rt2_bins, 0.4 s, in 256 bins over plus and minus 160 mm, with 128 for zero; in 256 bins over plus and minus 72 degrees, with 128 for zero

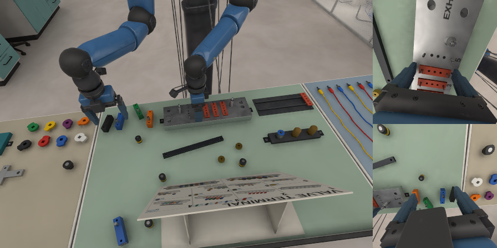R 450 -452 162, 0 0 -100, 0 -100 0, 94. L 396 -134 44, 0 0 -100, -100 8 0, 88. Base. Camera 913 -233 659, -60 5 -80, 19 98 -7

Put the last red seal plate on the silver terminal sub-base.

0 128 128 128 128 128 128 0 130 159 147 128 128 128 5 128 128 128
